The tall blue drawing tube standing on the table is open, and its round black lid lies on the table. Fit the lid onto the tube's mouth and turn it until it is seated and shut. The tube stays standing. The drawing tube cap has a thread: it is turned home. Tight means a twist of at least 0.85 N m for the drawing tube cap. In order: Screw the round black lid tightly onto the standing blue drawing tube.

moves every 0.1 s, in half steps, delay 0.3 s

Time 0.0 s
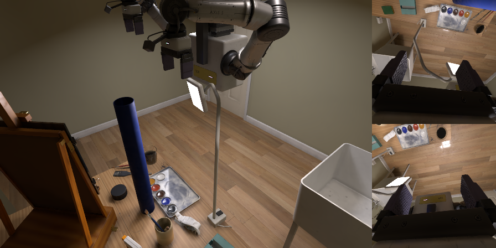C533 R440546517500600500441500581094e440518597 L493561418500600500441500581094e570529441

hold
B500500504
B500500514
B500500527
B500500541
B500500553
B500500562
B500500569
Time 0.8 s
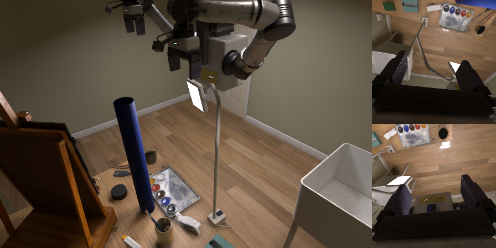C533 R444546510500600500436500576094e438518589 L504561415500600500436500576094e579529444

B500500574
B500500576
B500500575
B500500572
B500500565
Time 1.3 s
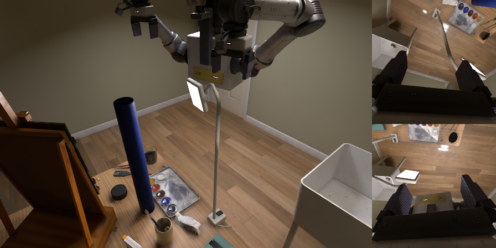C533 R462546487500600500418500558094e436518562 L543561411500600500418500557094e609529457

B500500557
B500500546
B500500534
B500500520
hold
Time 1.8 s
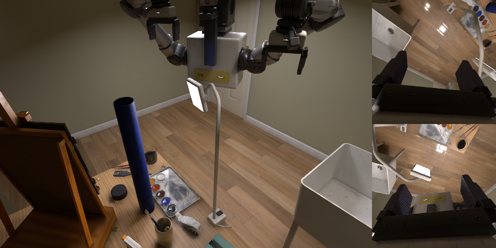C533 R482546471500600500407500537094e439518538 L579561415500600500407500537094e632529476

hold
B500500500
R500504500 L500504500
R500514500e500514500 L500514500e500514500
R500528500e502530499 L500528500e500530500
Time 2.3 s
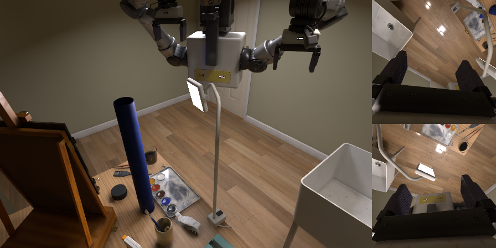C533 R485546469500600500406500534094e440518535 L584561417500600500406500534094e635529479

R500540500e502542499 L500540500e500542500
R500548500e497546499 L500550500e503546501
R500554500e496546500 L500556500e504546500
R500550500e497544499 L500550500e503544501
R500544500e500542500 L500542500e500542500
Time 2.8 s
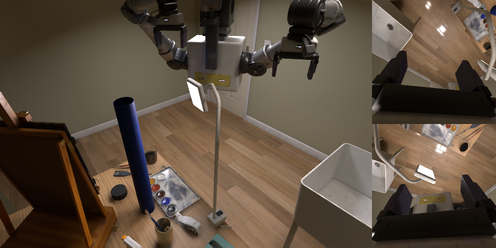C533 R485555468500600500406500534094e440526534 L584570417500600500406500534094e636537479

R500540500e500542500 L500540500e500542500
R500540500e500542500 L500540500e500542500
R500542500e500542500 L500540500e500542500
R500542500e500542500 L500540500e500542500
R500542500e500542500 L500542500e500542500
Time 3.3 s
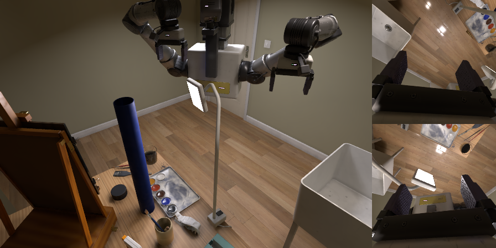C533 R485567468500600500406500534094e440537534 L584582417500600500406500534094e636549479

R500540500e500542500 L500542500e500542500
R500540500e502542499 L500542500e500542500
R500542500e502542499 L500542500e500542500
R500536500e503540501 L500536500e498540501
R500526500e505536502 L500524500e496536502
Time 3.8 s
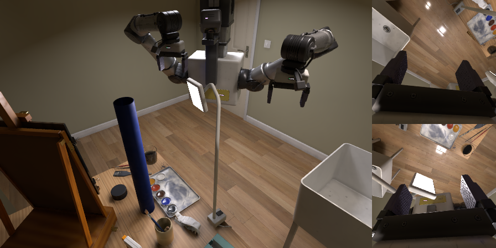C533 R485578468500600500406500534094e440548534 L584594417500600500406500534094e636560479

R500512500 L500510500
hold
hold
hold
hold
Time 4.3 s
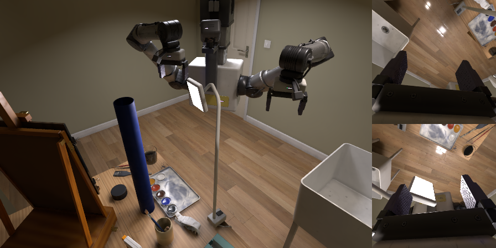C533 R485584468500600500406500534094e440555534 L584599417500600500406500534094e635567479

R494510501 L505506506
R485522501500498500500 L512510514
R470544502500490500500 L522516527
R458562501500482500500 L529522537
R445578502501474502500e445538505 L534526541
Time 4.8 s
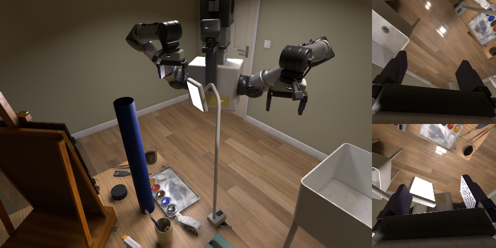C533 R484586469500600500406500533094e439556535 L586600418500600500406500534094e637568480

R439586503501470502500e442544509 L535526543
R436592502500466500500e437550509 L535526543
R436592502500466500500e439554508 L535526543
R436590501500466500500e444554508 L535526543
R436592501501466502500e446556509 L535526543
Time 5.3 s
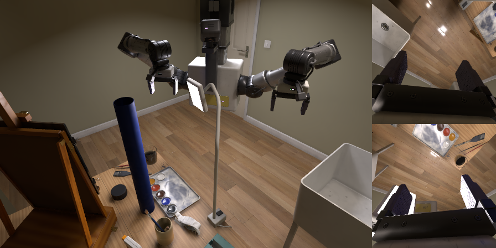C533 R470607469500600500400500510094e424567536 L594607429500600500406500534094e651573487

R434592502501466502500e451558509 L535526543
R436590502500466500500e455558513 L535526543
R436590501500466500500e460556513 L535526543
R436590501501466502500e461556512 L535524543
R435590499500470500500e467554510 L535526543
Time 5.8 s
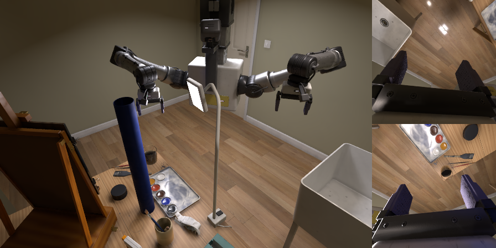C533 R452631470499600500402499478094e410582539 L604614440500600500406500534094e664583494

R437592498500476500500e470552512 L535526543
R436590496500484500500e476550510 L535526543
R436590496e479550506 L535526543e532570520
R437588494500498500500e482546504 L534526541e529578514
R438588493e486544503 L533524539e525590505
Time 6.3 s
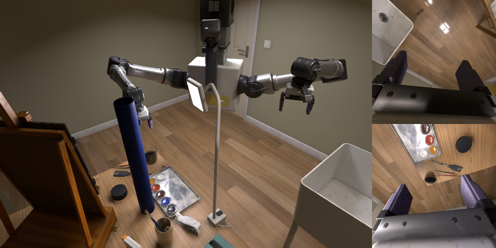C533 R435656469499600500411499455094e401597542 L613620452500600500406500534094e675600499

R443582493e488540499 L524518530e513566505
R447574493e492536497 L513510518e507526510
R446574491 L509504509e506504513
R442582491e489558496 Le503498510
R439590490 Le502498504
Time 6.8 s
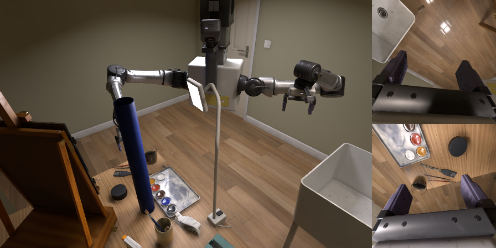C533 R419678468500600500411500454094e397608542 L620626460500600500406500534094e680617502

R437594491 Le501498502
R438592488 L500500500e501498502
R440592487 Le500500500
R447596488
R457600490
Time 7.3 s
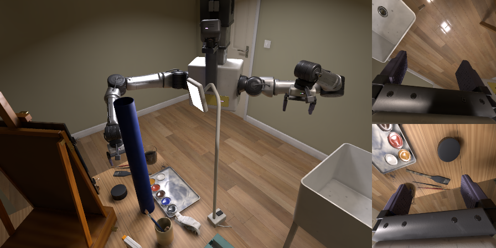C533 R403702465500600501411500454094e397622539 L621626461500600500406500534094e680617503

R467602492
R479598493
R487586495
R496570496e521544479
R498552496e517530480 Le501502497
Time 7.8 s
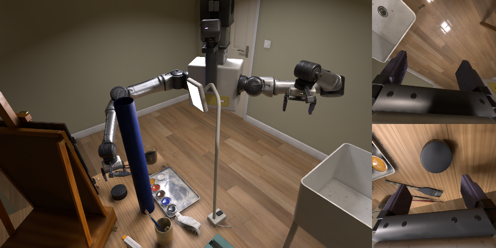C533 R392728463499600501411500454094e401639532 L621626461500600500406500534094e680617503

R499534498 Le500500500
R500518500499500498500 Le500500500
R500506500 Le500500500
Le500500500
Le500500500
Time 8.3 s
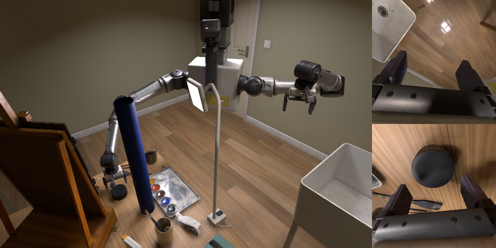C533 R391741463500600500411500454094e404647528 L621626461500600500406500534094e680617503

Le501498502
hold
hold
R504508494
R506516490
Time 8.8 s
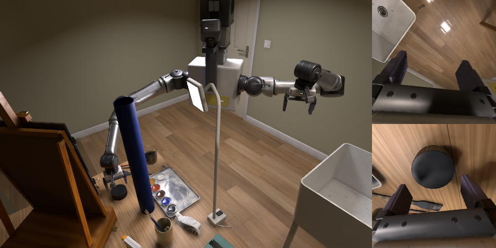C533 R391741463500600500411500454094e404647528 L621626461500600500406500534094e680617503

R510534488
R506548490
R504552494
R501544497
R500534500
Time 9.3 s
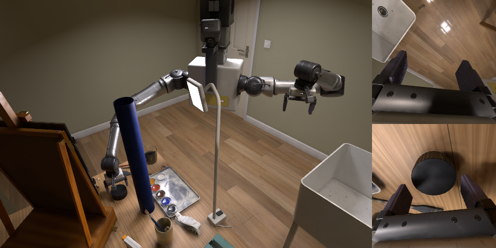C533 R392748461500600500411500454094e408653524 L621626461500600500406500534094e680617503

R498526501
R499518498
R499510498
R500506500
hold
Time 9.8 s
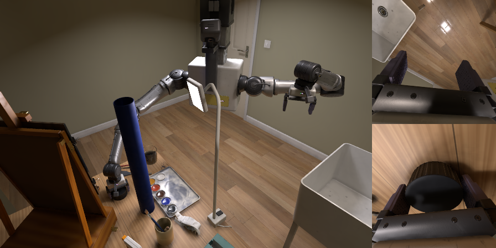C533 R392756460500600500411500454094e413661522 L621626461500600500406500534094e680617503

hold
R500498500501500502460
R500498500501500502460
R500500500500500500460
hold
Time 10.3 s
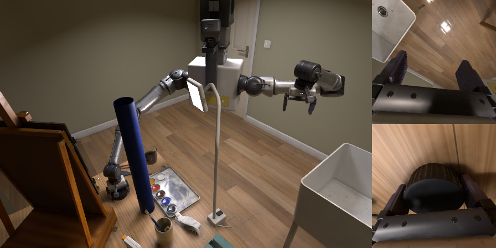C533 R392757460500600500411500454094e414662522 L621626461500600500406500534094e680617503

R500500500500500500460
R500500500500500500490
R500500500500500500490
R500500500500500500490
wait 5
R500490500 L504510498e505500511
R500474500 L508524494499500503500e509492527
R500450500e470452512 L514548488497502504500e515460557
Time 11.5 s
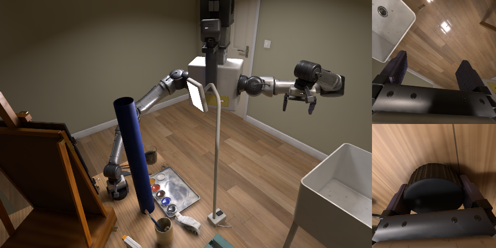C533 R392757460500600500411500454087e414662522 L621626461500600500406500534094e680617503

R498428501499500498500e462436519 L522570485497504504500e515448571
R501408502e461426524 L529588481496504506500e509456567
R501398502500498500500e462424528 L529598477493504508500e506474553
R503392501500496500500e467426528 L515602477492506511500
R503392501500492500500e472432529 L494602479490508512500
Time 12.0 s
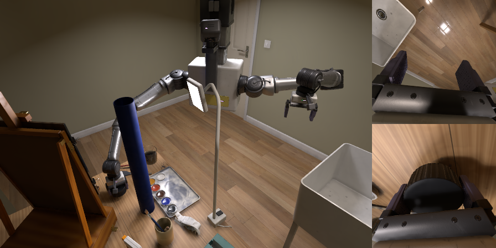C533 R393745460500600500411500454087e406648526 L625638458497600499407498536094e683609516

R501390502502486499500e478436531 L459592480489510514500
R502392504502480499500e481440529 L429580482487510515500
R502392504500476500500e483446529 L408564485487512518500
R502394504500472500500e486452527 L399554490487512518500
R504392503502468499500e491450527 L394546492486512521500
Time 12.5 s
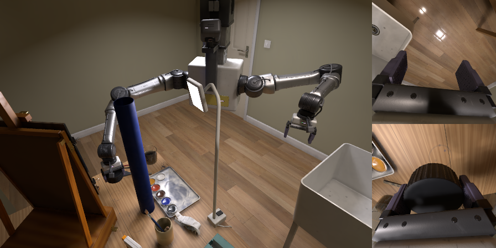C533 R393716461500600500415500447087e399630534 L622664452486599491410491542094e683612515

R504394503502464499500e494454523 L391538492486512521500
R505392502500464500500e495454522 L389534492484514521500
R504396504500464500500e497458521 L390532494484514521500
R504392504500464500500e499460516 L388526495484514521500
R504392504502464499500e502462513 L387520493484514521500
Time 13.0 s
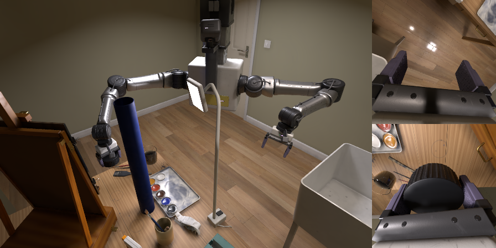C533 R394687462500600500434500424087e396617541 L594677450467593482418482554094e679629498

R506394504502464499500e504460509 L387516493484514521500
R508394503499464498500e506460508 L386514494484514521500
R506394504500464500500e507464505 L386506492482514522500
R509394505500464500500e510462502 L386500492482514522500
R511394504500464500500e513458498 L386494490482514522500
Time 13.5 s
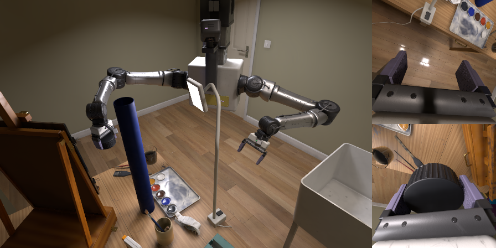C533 R396658463500600500463500407087e397606545 L564683449447581474430475567094e665651481

R513394503500464500500e515458495 L386488490482514522500
R513394500500464500500e520458490 L387480489480516523500
R516396501500466500500e521462488 L389474488481516525500
R518394500500466500500e525458483 L391468487481516525500
R520396499500464500500e530452479 L393460486480516523500
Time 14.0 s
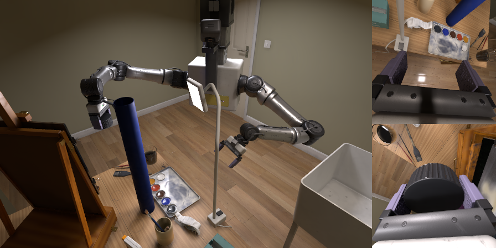C533 R398630464500600500496500400087e400596544 L533682446428563471445475580094e643670469

R524396495500464500500e535452476 L396454484480516523500
R530398492500464500500e545444473 L398448484480516523500
R541408480500464500500e557436467 L401446484481518525500
R552416470501464502500e568440457 L402442486479518526500
R565434455501464502500e572458442 L401442484479516526500
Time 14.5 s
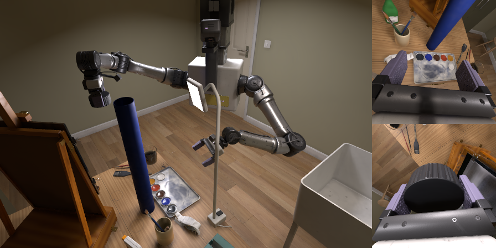C533 R404601463501600500529499404087e409583539 L504672443412541474464479591094e620677461

R573454444500464500500e572476433 L401446484479516526500
R579474434500468500500e574488428 L401448484480516523500
R579490430500470500500e576498429 L403450485483516520500
R573502435500476500500 L416460488487512518500
R562508445500480500500 L435472490489508514500
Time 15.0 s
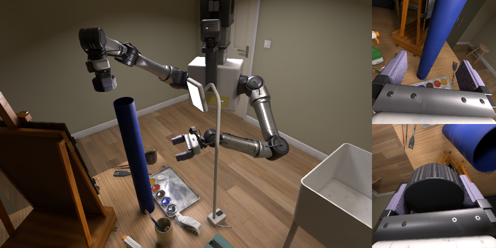C533 R420583452500600500559500419087e428573523 L476657440402515484483491598094e597673454

R547516459500486500500 L456486493494506510500
R533522468498490501500 L474492493495504507500
R518522482 L488498495
R508518494500498500500 L497500499
R502508499
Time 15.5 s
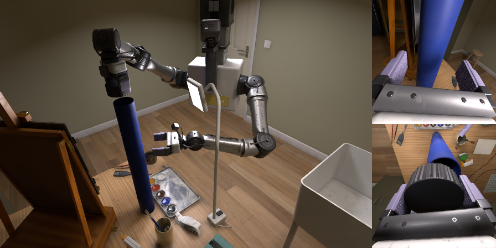C533 R436585438500600501573500432087e442575510 L458649438400501493493499600094e583664450

hold
R500500500
hold
L499500498
L490500498
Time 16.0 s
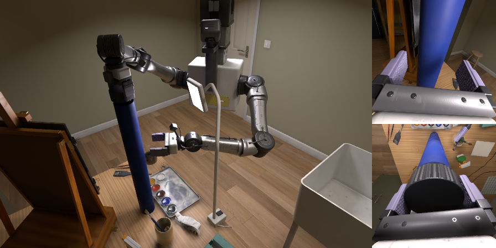C533 R438588436500600500574500433087e441576510 L457649437400500493493500600094e583664450

L479500499
L461500497
L448500494
L441498494
L442500495
L446500495
